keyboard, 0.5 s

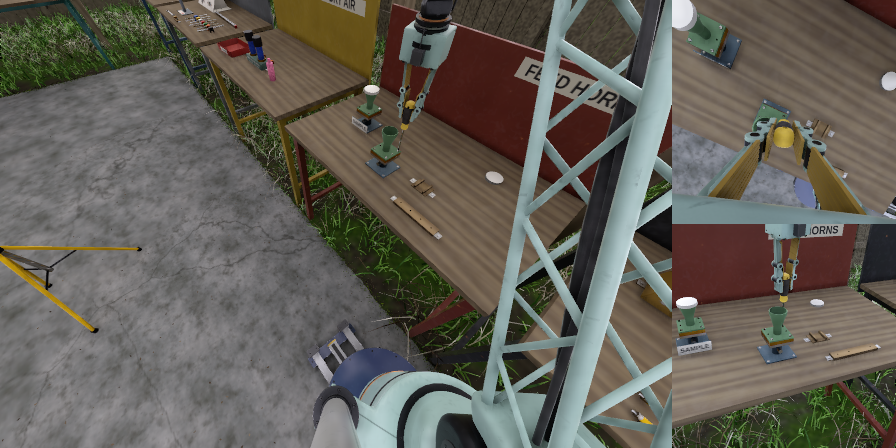R 261 451 778, 3 100 4, 82 0 -57, 30. Camera 710, 0 84 55, 100 0 0

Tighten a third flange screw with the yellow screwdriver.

> d1 s1 e43 x30
